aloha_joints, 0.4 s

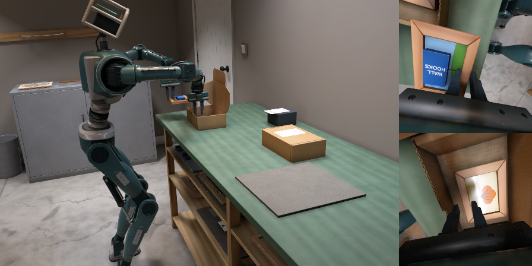R joints 89 18 -102 83 90 -78 -18, 492 -44 66, 1 0 -100, 99 -10 1, 26. L joints 101 44 -104 118 94 -81 -22, 390 154 127, 0 0 -100, -100 8 0, 19. Torso joints 409. Base. Camera -141 -1844 560, 32 90 -30, 94 -35 -5
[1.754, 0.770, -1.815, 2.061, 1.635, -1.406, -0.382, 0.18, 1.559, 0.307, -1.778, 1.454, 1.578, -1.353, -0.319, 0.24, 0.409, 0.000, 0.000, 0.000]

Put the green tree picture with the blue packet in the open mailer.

[1.746, 0.568, -1.788, 2.012, 1.651, -1.396, -0.231, 0.00, 1.667, 0.390, -1.746, 1.527, 1.667, -1.425, -0.319, 0.24, 0.408, 0.000, 0.000, 0.000]
